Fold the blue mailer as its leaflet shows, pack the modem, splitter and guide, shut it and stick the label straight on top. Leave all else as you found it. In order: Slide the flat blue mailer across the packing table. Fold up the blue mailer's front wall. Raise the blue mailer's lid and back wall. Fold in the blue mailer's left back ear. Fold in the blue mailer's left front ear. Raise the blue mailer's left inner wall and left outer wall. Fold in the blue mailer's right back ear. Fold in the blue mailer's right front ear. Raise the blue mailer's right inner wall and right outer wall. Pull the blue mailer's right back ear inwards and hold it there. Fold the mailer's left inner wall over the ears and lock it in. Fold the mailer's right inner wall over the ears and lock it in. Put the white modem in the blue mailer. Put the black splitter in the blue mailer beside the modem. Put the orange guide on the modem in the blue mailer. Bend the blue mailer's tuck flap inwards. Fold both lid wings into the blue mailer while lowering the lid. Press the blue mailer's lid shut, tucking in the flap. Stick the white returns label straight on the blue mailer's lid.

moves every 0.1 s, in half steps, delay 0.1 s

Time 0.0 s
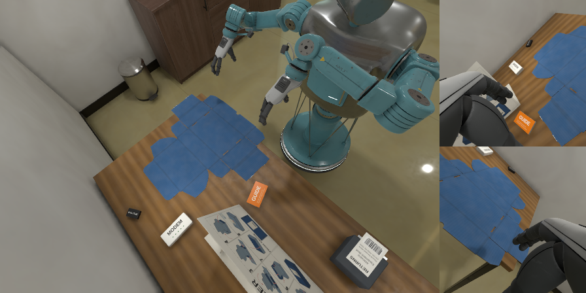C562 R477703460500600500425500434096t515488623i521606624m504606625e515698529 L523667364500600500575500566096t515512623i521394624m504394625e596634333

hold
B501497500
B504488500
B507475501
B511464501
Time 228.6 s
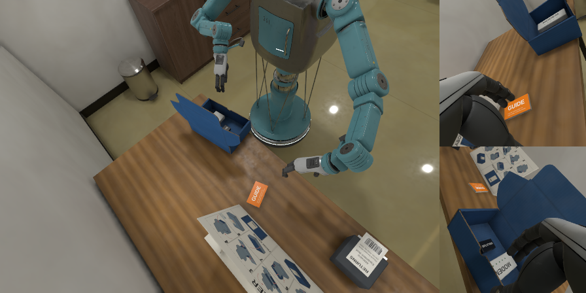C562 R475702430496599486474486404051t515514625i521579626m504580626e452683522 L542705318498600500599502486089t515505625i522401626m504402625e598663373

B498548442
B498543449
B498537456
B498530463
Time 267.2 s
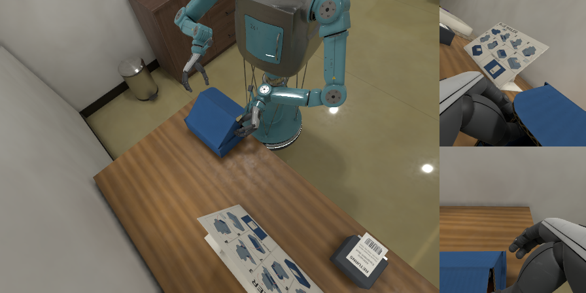C562 R447696427527577443410499457066t516506625i521588626m504587625e426683528 L487718377411525462462506593000t516462624i521447626m504448625e587697400

R531478456532474502500
R536482451532472502500
R538486442530472502500
R540492435528474503500
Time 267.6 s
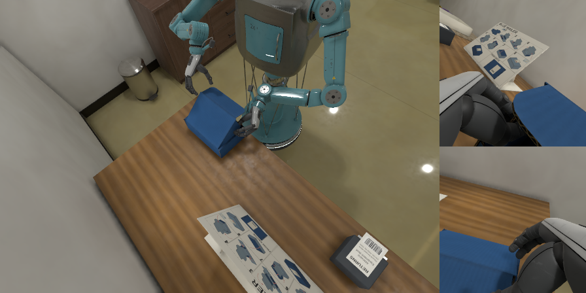C562 R454692419535588468420510441066t516506625i521588626m504587625e424678507 L487718377411525462462506593000t516462624i521447626m504448625e587697400

R543494432528474503500
R545496430530474502500
R545496430530474502500e539446402
R542496433527476501500e536432413
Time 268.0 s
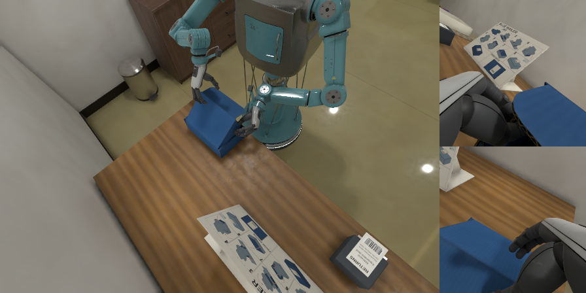C562 R463690406537593495433523430066t516506625i521588626m504587625e430670485 L487718377411525462462506593000t516462624i521447626m504448625e587697400

R525496456517486502500e524450446
Re509480481
Lm500503499
R498502501
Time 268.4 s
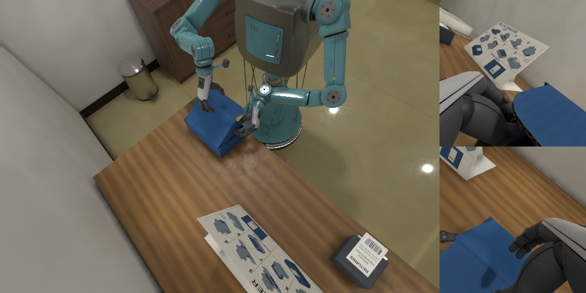C562 R469690397536593512441533426066t516506625i521588626m504587625e435660472 L487718377411525462463506593000t516462624i521447626m504449625e587697400

hold
hold
R504512507493504506500
R511524516487510512500
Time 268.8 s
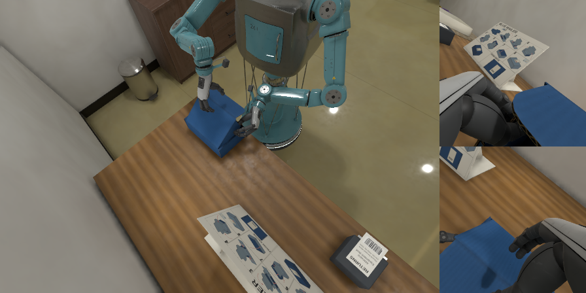C562 R469690397536593512441532426066t516506625i521588626m504587625e435660472 L487718377411525462463506593000t516462624i521447626m504448626e587697400

R516530520485512513500
R515530519485512513500
R513530517485512514500
R513528517487512512500
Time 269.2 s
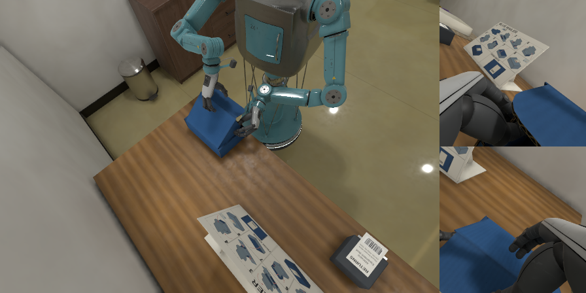C562 R471695400528596499433519429066t516506625i521588626m504587625e434666476 L487718377411525462463506593000t516462624i521447626m504448626e587697400

R510516512492508508500
R504506505497502503500
hold
hold
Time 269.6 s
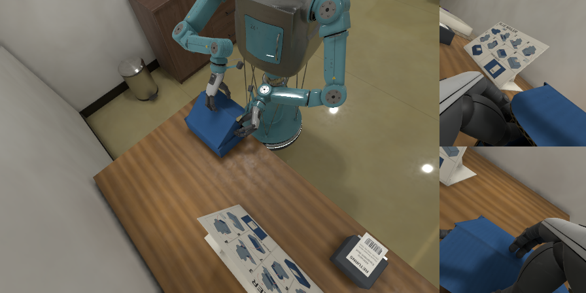C562 R473699402521597491428509432067t516506625i521588626m504588625e435669478 L487718377411525463463506593000t516462624i521447626m504448626e587697400

Lt500490497i499510497m501502499
Lt500496499i500503499m500501500
Lt500501500i500499500m500499500
Lt500501500i500499500
Rm500499500 Lt500502500i500499500m500498500
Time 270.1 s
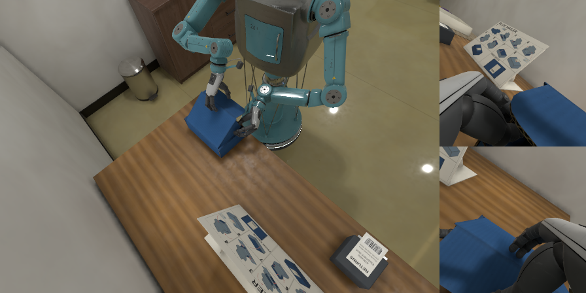C562 R473699402521597491428510431066t516506625i521588626m504588625e434669478 L487718377411525463463506593003t516464625i521445627m504448626e587697400

Lt500502500i500498500m500497500
Lt500506500i500493499m500492500
L500500500t500510500i500486499m500487500
Lt500510500m500484499
Lt500505500i500493500m500486500
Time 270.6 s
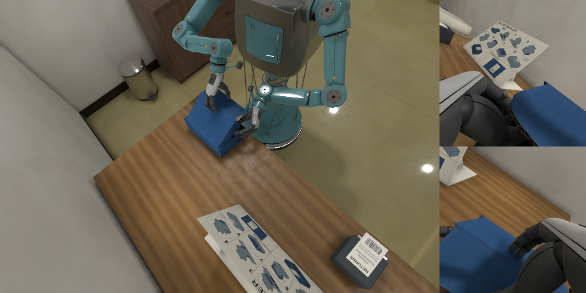C562 R473699402521597491428510431066t516506625i521588626m504588625e434669478 L487719377411526463463505593016t515470625i521438626m504440625e587697400

Lm500495501
Lm500501501
hold
hold
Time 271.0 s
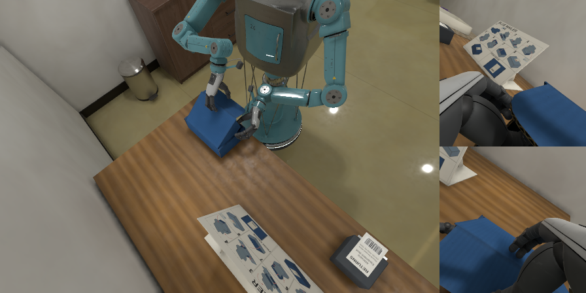C562 R473699402521597491428510431066t516506625i521588626m504588625e434669478 L487719377411526463463505593030t515475625i521431626m504429626e587697400

hold
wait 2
Rm499499500 L503500503
L506500507
L512500513
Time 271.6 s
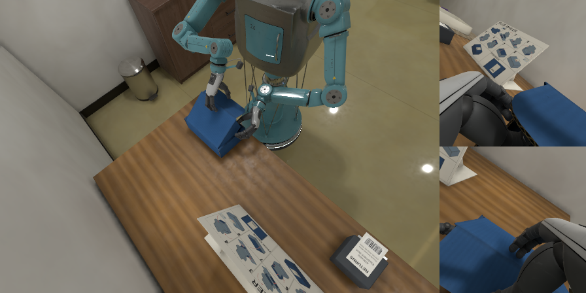C562 R473699402521597491428510431066t516506625i521588626m504588625e434669478 L487719377411526463463505593029t515475625i521431626m504431625e587697400

R500502500 L517500518
L528500526
L536500525500504500500
Rm500499501 L539498506501512496500e547472481
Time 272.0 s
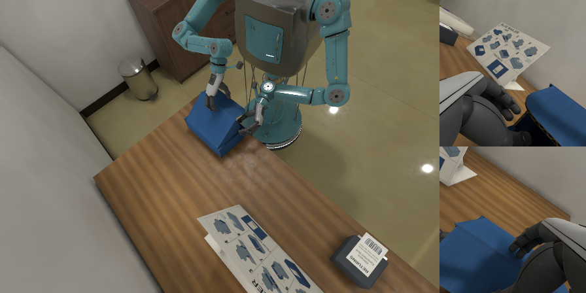C562 R473699402521597491428510431066t516506625i521588626m504587625e434669478 L492718382410526463464505593029t515475625i521431626m504431625e590697401

L535494482502522493500
L526492460502528491500
L515492448502528491500
L485494440500520494500
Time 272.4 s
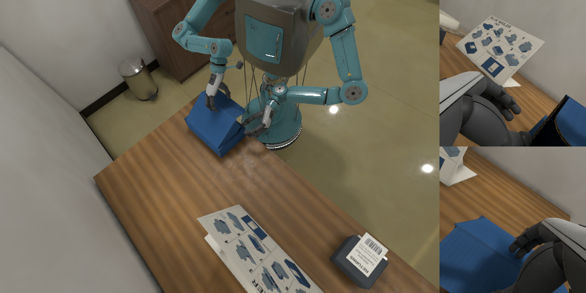C562 R473699402521597491428509431066t516506625i521588626m504587626e434669478 L498717378407531479479506598029t515475625i521431626m504431625e601688395

L458500439
Rm501499500 L464500460499504498500
hold
L500500500500500500500
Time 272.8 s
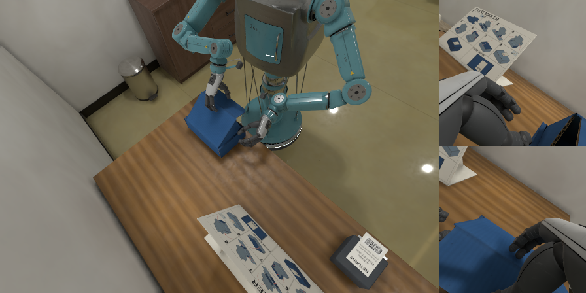C562 R472699402521597491428510431066t516506625i521588626m504587626e434669478 L492717368407533486487506599029t515475625i521431626m504431625e601683390

Rm500500499
L496502499
L471506493
L449510487
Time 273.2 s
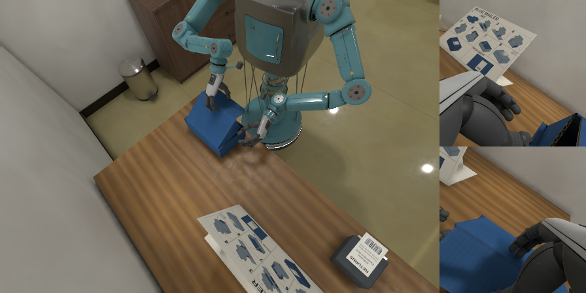C562 R473699402521597491428510431066t516506625i521588626m504587625e435669478 L491717368407533485487506599029t515475625i521431626m504431625e600684390

L458516491
L483522498e479508500
L499526504
R500500500499500502500 L499522502500502500500
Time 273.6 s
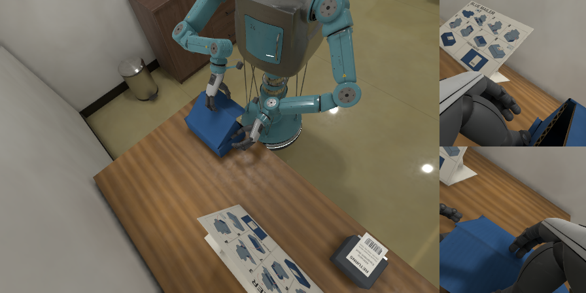C562 R473699402521597491428510431066t516506625i521588626m504587625e435669478 L485721366406532485487506599027t517473624i521431626m504431625e593687390

R502508499489500511500m499499501 L499518502t496502500
R504516501479502522500 L499514502t492503500
R502520501474502526500 Lt490504501
R499524498474500526500e500512508 Lt488505501
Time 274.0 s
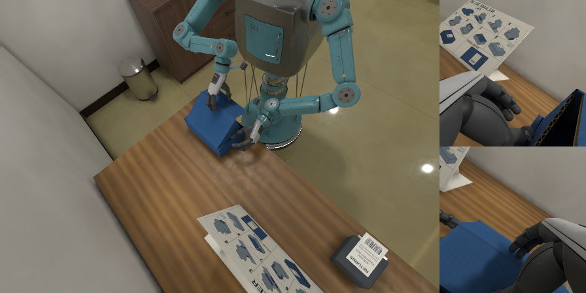C562 R473701402510598481427494432066t516506625i521588626m504587625e435671479 L485722367406531486487506599026t522472624i521431626m504431625e593687391

R494528493476500525500t499500500e502510508 Lt487506501
R486530487479500522500e504512507 Lt485506500
R478532481487500514500e502510508 Lt484506500
R473534476m501500500 Lt483507500
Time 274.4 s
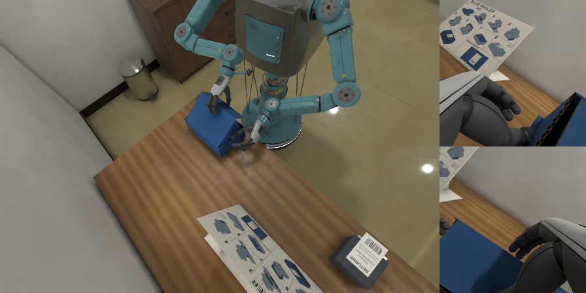C562 R471706400494594466430471434067t515505625i521588626m503587626e435673480 L485722367406531486487506599026t521472624i521431626m504431625e593687391

R478534479 Lt483507499
R486536485499500502500m500499500 Lt482507499
R495536497494500508500t500508500i500496500m500497499 Lt481508499
R506536507489500511500 Lt480508499
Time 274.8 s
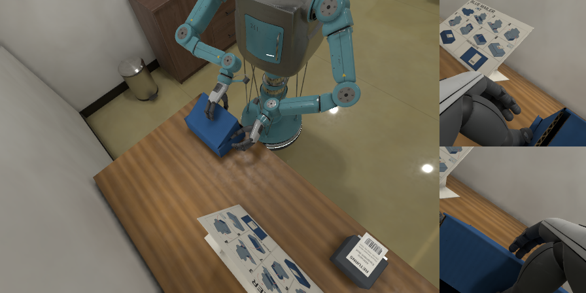C562 R467712396492593464431469435069t515503624i521587626m504587626e436675482 L484722366406531486487506599027t520473624i521431626m504431625e593687391

R506526507 L501516502
Lt479508499
hold
Lt478509498
R500508500t500505500i500499500m500497500
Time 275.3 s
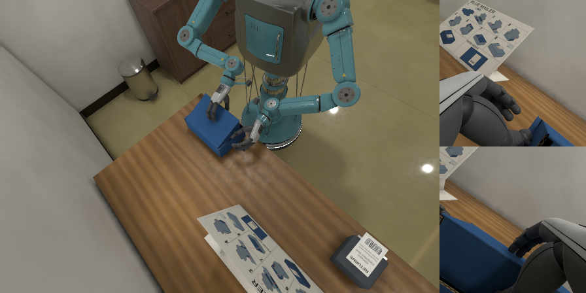C562 R468715397487590459433462437067t516505624i521585626m505589625e437678483 L484721366406531486487506599028t518473624i521431626m504431625e593687391

R507506504505500495500t500502500m500499500 L501512504t478509498
R515502510508500492500t500499500i500501500m500501500 L501504504t477509498
R521500515510500491500t500499500e501498496 L502498501
R523502516509500489500t500499500i500499500m500499500e500498494 L506496500
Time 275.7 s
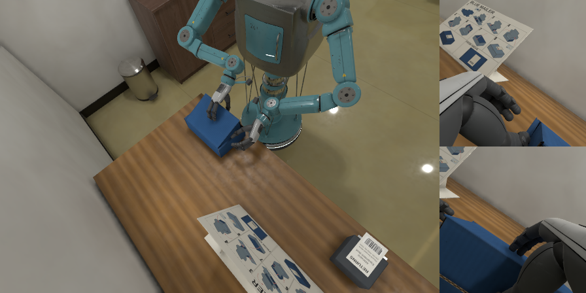C562 R469715399490592462431466436073t515504624i521589625m505593625e437678483 L484720366406531486487506599029t513475624i521431626m504431625e593686390

R523508514516500483500t500497500i500500501m500499500 L511494495
R520518513521500478500t500494500i500505500m500501500 L516490489t487505498
R515524510519500480500t500490500i500512500m500507501 L521488480t491502499
R508530506515500486500i500511499m499507501 L526484472t495498499
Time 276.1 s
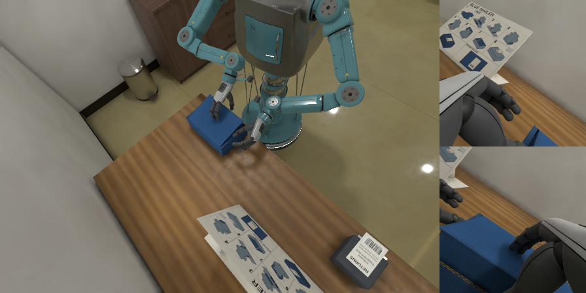C562 R474717402500596472428480433081t515499624i521593626m505597624e437678482 L486717365406532486487505599037t502483624i521431626m504431625e595685389

R503528503509500489500t500496500i500504499m499506501 L529480469t506496501
R501520504506500492500 L529480469t514494502
R501490502m499502500 L517486481t514494501
R500462500m499501500 L506496492t509496500
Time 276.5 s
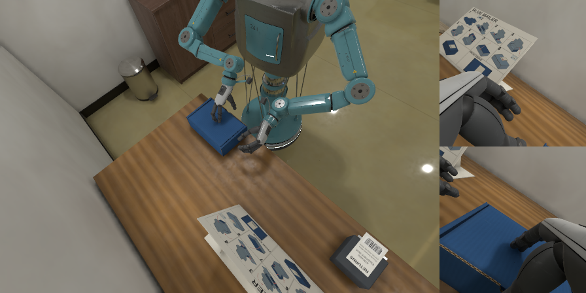C562 R475721403506597477427488432092t515493624i521597627m505604625e438680483 L492713359406532486487506599032t508478625i521431626m504431625e601680387

R500442500m500498500e490472486
R501442502m500497500e490468486 Lt502499500
R500462500m500497500e493480491
Re499494496
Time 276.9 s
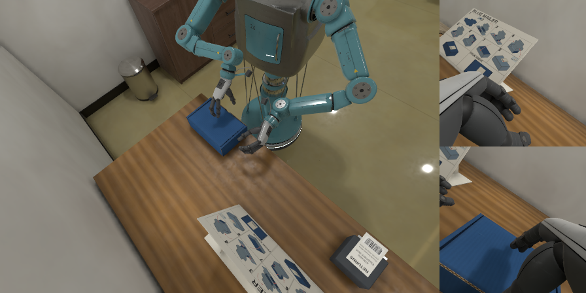C562 R475710403507597477427489432091t515493624i521596627m504602625e436675481 L492713358406532486487506599029t515475624i521431626m504431625e601679387

hold
R500500500
B500501500
B503504504
B507511511
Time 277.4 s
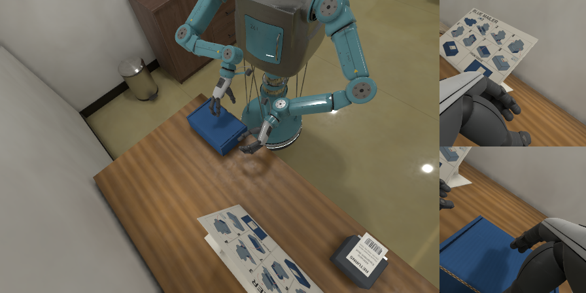C562 R475709403507597478427489432091t515493624i521596627m504601625e436674480 L492713358406532486487506599029t515474624i521431626m504431625e601679387

B513518519
B518526526
B523533533
B526539539
